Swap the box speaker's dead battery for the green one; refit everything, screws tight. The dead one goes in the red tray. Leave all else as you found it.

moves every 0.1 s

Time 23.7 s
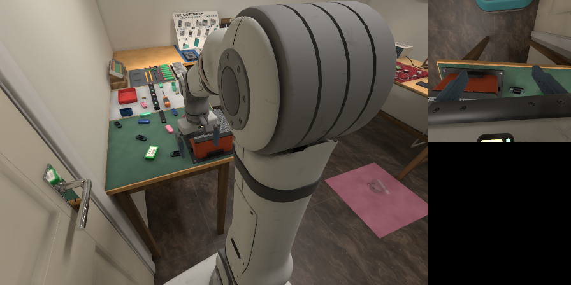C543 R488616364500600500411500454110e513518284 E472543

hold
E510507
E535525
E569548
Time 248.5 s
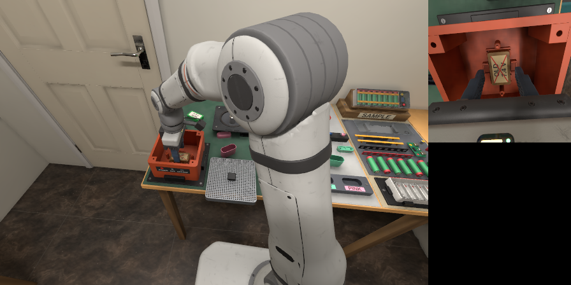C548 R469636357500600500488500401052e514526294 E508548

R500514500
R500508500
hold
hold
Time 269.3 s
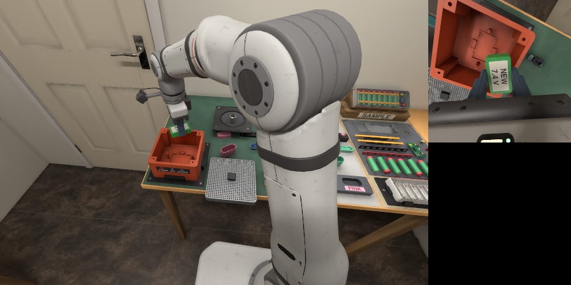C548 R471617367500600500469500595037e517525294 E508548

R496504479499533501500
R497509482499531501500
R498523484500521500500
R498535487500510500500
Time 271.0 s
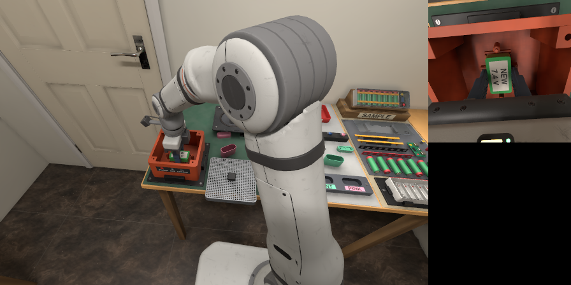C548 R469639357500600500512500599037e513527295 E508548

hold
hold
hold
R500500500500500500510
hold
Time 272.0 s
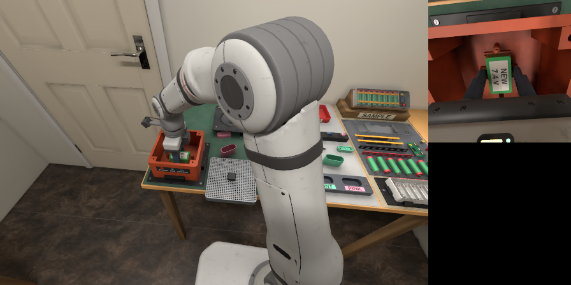C548 R469640357500600500512500599047e513527296 E508548

R500492500
R500489500
R500488500
R500491500
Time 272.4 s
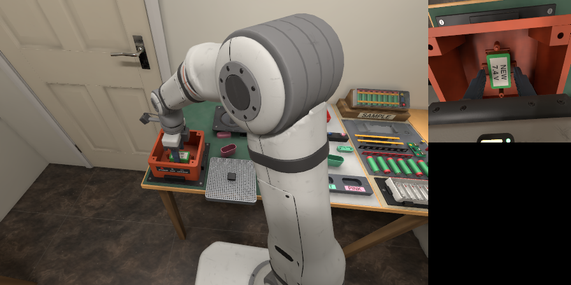C548 R469635357500600500512500599047e514526294 E508548

R500495500
hold
hold
R500500500500500500493
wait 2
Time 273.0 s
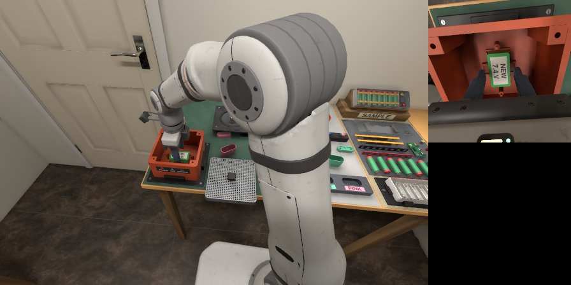C548 R469635357500600500512500599044e514526294 E508548

R500500500500500500493
R500500500500500500493
R500499500500500500493
R500499499500500500493
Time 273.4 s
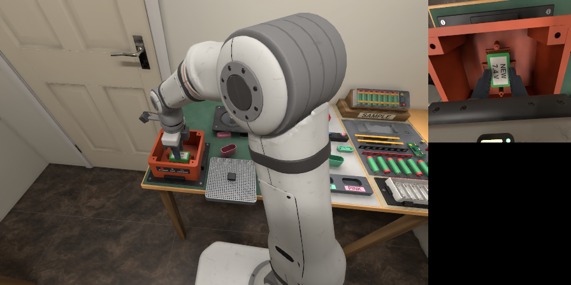C548 R469635357500600500512500599030e514526294 E508548

R500500499500500500493
R500500500500500500494
hold
hold
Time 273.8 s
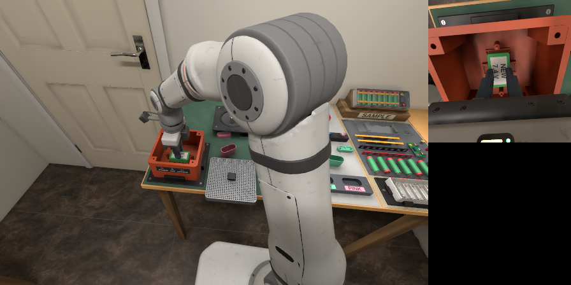C548 R469635357500600500512500599020e514526294 E508548

hold
R500505500
R500509500
R500511500
R500510500
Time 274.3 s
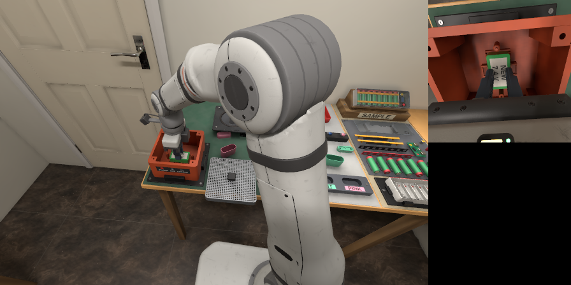C548 R469637357500600500512500599020e513527295 E508548

R500509500
hold
hold
R500497500
R500488500
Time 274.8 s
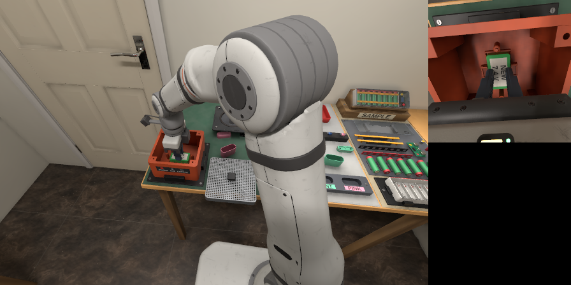C548 R469638357500600500512500599020e513527295 E508548

R500471500
R503460499500499500512
R513459497500493500500
R526465493500485500500
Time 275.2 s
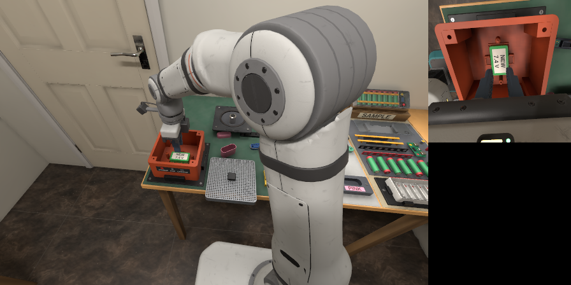C548 R470626357500600500510500599022e518523289 E508548

R539478490500477500500
R547491488500472500500
R551499487500469500500
R551500487500469500500
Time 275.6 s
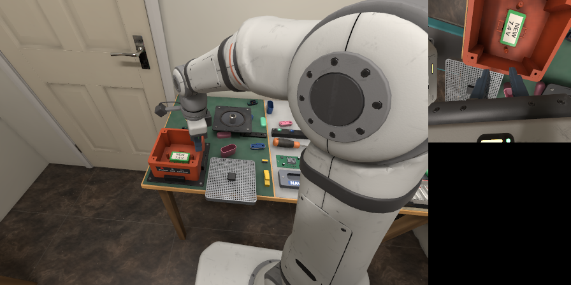C548 R486618352500600500477500597032e529518278 E508548

R551500487500469499500
R551500487500469499500
R551499487500470499500
R551499487500470499500
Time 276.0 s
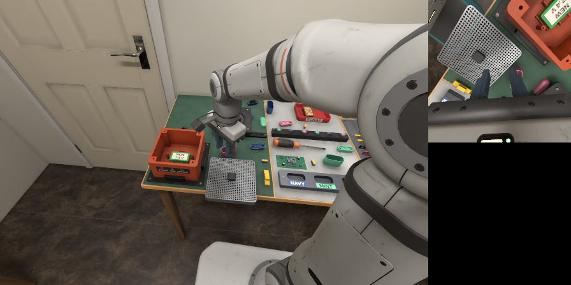C548 R510618346500600500433499574032e537516268 E508548

R551500487500469499500
R551500487500469499500
R551500487500469499500
R549503488499470499500
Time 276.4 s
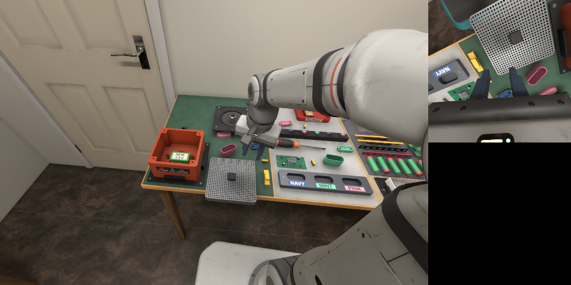C548 R531619340500600501408499538032e540516259 E508548

R541514490499475499500
R530524493500482499500
R517526496500490499500
R506521498
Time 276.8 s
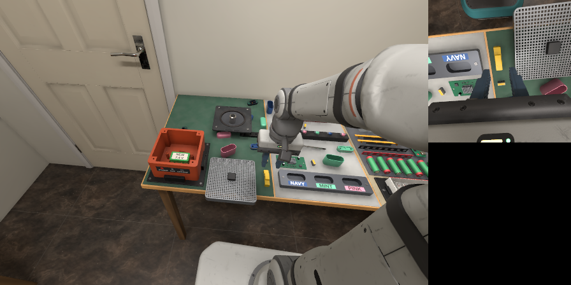C548 R544625337500600500401500513032e540516260 E508548

R501512500
hold
hold
hold
hold
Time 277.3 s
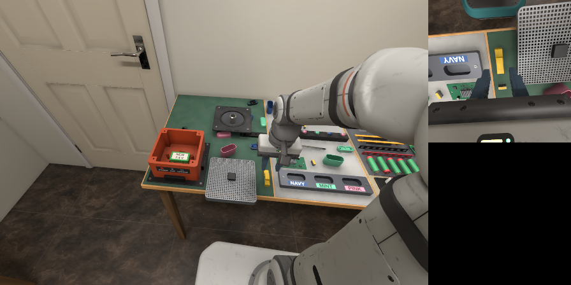C548 R544629337500600500401500512032e541516262 E508548

hold
R500508500
R500516499
R500521499
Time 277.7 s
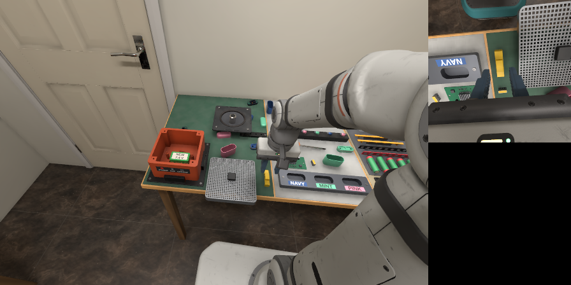C548 R544633336500600500401500512032e541516264 E508548

R500521500
R500521500
R500518500
R500510500
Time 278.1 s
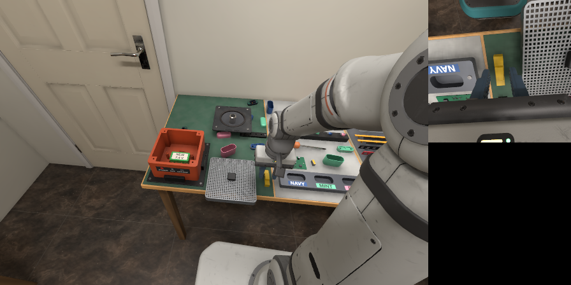C548 R544641336500600500401500512032e541517271 E508548

hold
R500500500
R500500500500500500492
hold
hold
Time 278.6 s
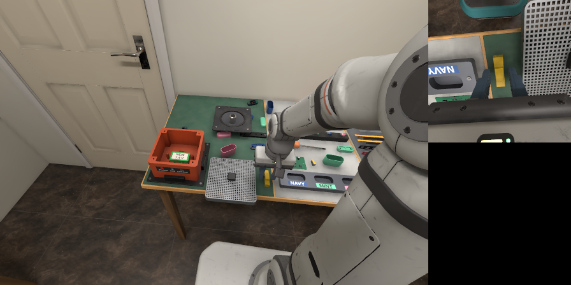C548 R544642336500600500401500512026e541517272 E508548

R500500499500500500492
hold
R500499500500500500492
hold
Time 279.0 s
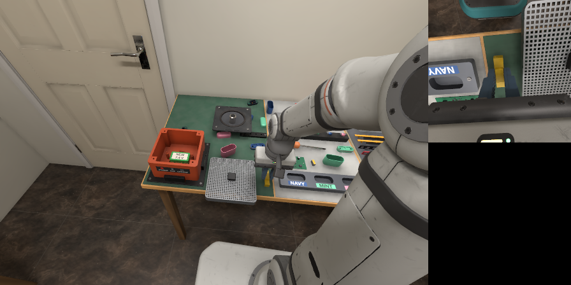C548 R544642336500600500401500512013e541517272 E508548

R500500500500500500494
hold
hold
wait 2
R500491500
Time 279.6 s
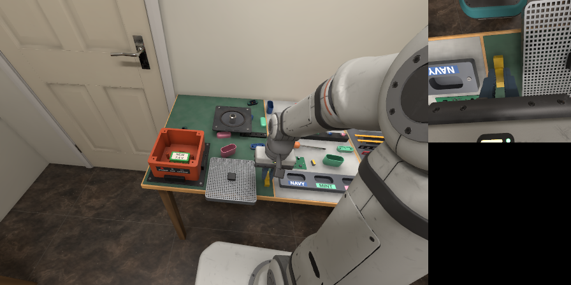C548 R544642336500600500401500512013e541517272 E508548

R500479500
R500464500
R499454501
R492449503
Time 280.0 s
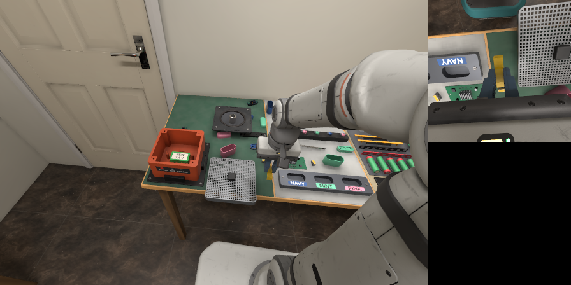C548 R544629336500600500401500512013e540516261 E508548

R482453505
R465469509
R452485512
R445496515
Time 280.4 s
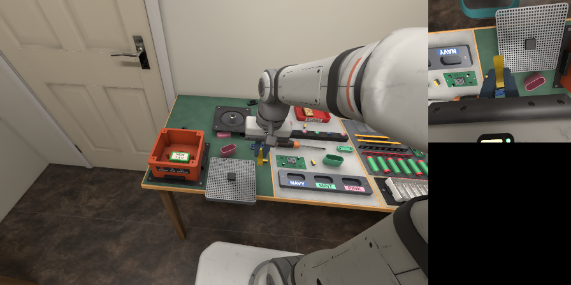C548 R534615339501600500401501512013e540516257 E508548

R444500515500500501500
R443501515
R443501515
R443501515
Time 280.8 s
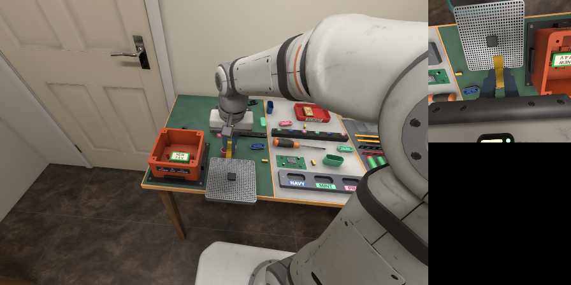C548 R509614346501600500401501512013e537516268 E508548

R443502515
R443502515
R444502515
R445506514
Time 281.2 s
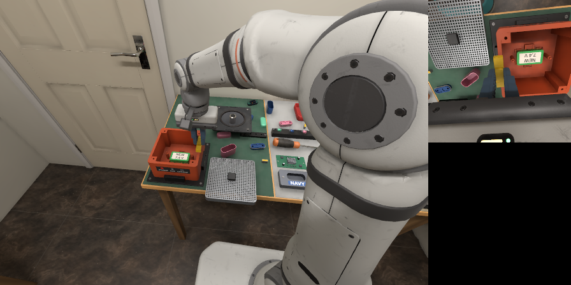C548 R486615353501600500401501512013e528519279 E508548

R448512513
R462527510
R478540506
R492539502
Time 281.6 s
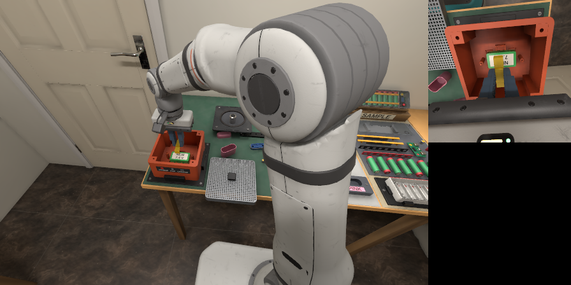C548 R470624357501600500401501512013e517524290 E508548

R498529500
R500514500
R500505500
hold
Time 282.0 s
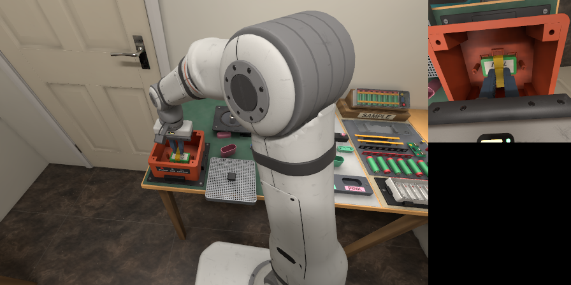C548 R469632357500600500401500512013e515525293 E508548

hold
R500504499
R501507498
R501509499
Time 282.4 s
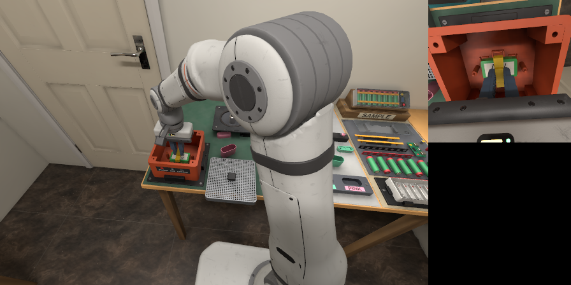C548 R469634357500600500401500512013e515526293 E508548

R500508499
R500508500
R500507500
R500504500
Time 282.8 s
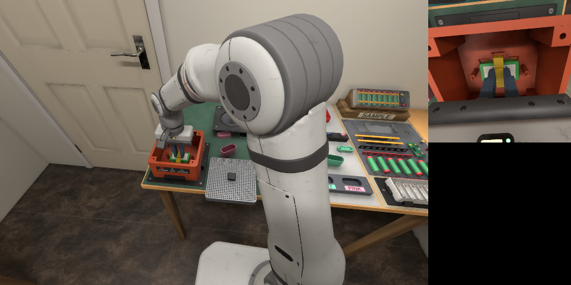C548 R469637357500600500401500512013e514526294 E508548

hold
hold
R500504500
R500506500
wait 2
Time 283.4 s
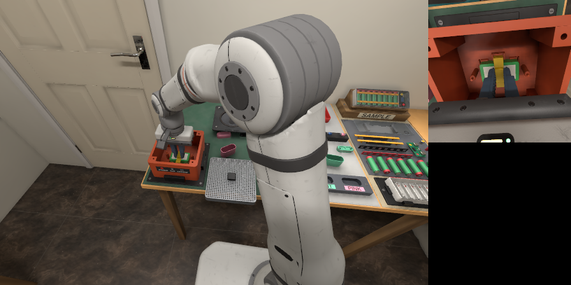C548 R469637357500600500401500512013e513527295 E508548

R500503500
R500501500500500500519
R500500500
hold
hold
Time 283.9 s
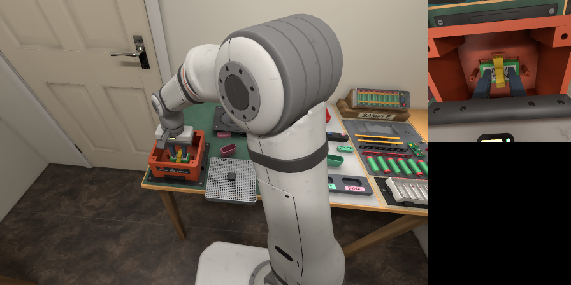C548 R469637357500600500401500512028e514526294 E508548

R500498500
R500491500
R500480500
R503466500
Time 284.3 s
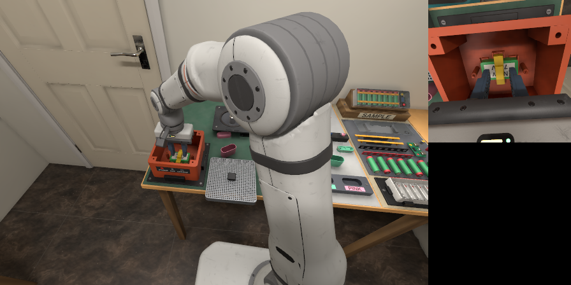C548 R469633357500600500401500512032e515525293 E508548

R509458500500500500510
R526463500
R543476499
R554489500
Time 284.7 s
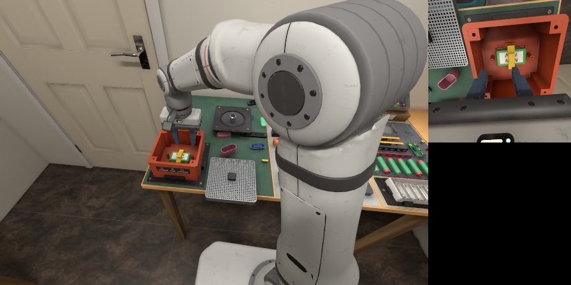C548 R479619356500600500401500512042e523521285 E508548

R556496500
R557500500
R558500499
R558500499
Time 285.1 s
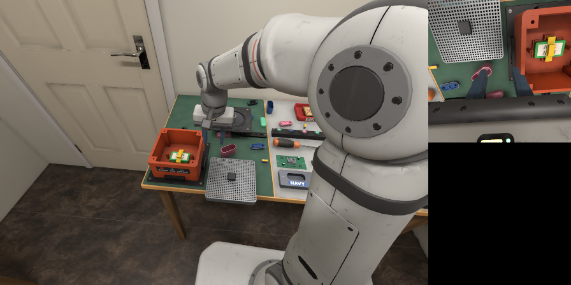C548 R503618356499600500401499512042e532518278 E508548

R558500500
R558500500
R558500500
R558500500
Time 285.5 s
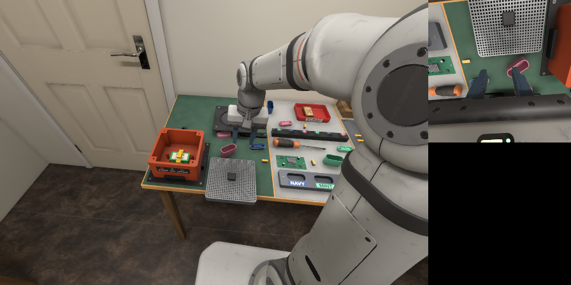C548 R526618355499600500401499512042e538517274 E508548

R558501500
R558500500
R558500500
R558501500
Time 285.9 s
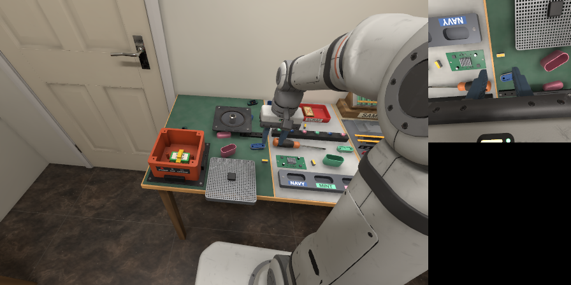C548 R550618355499600500401499512042e542517273 E508548

R556505500
R546519500
R533532501
R517534501
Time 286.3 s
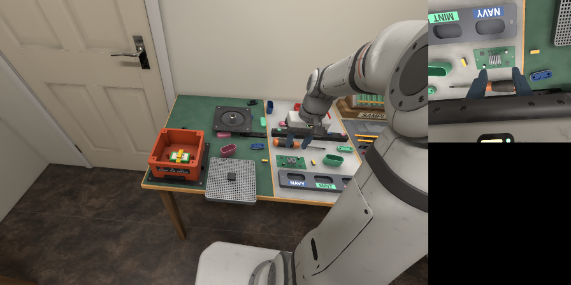C548 R568623354499600500401499512042e546518279 E508548

R506526500
R500514499
hold
hold
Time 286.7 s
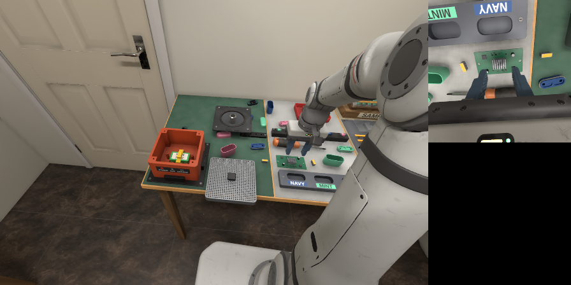C548 R571632354500600500401500512042e548519283 E508548

hold
R501508500
R501516500
R501521501
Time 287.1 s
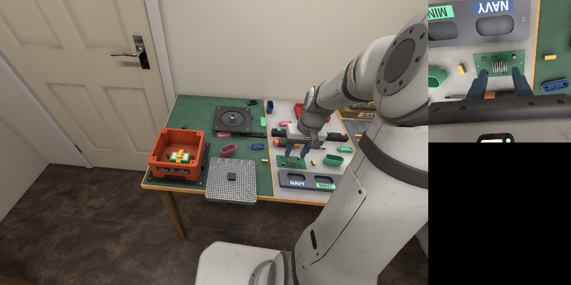C548 R571636354500600500401500512042e549520285 E508548

R500521500
R500520500
R500517500
R500511500
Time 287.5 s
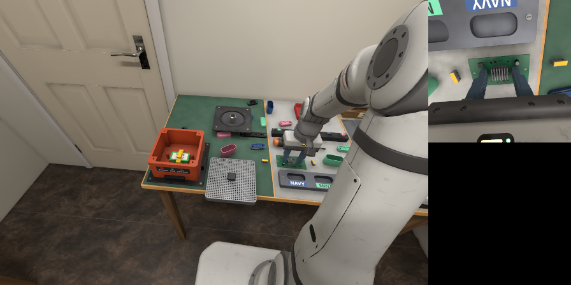C548 R571645354500600500401500512042e550522290 E508548

hold
hold
R500499500500500500492
hold
hold
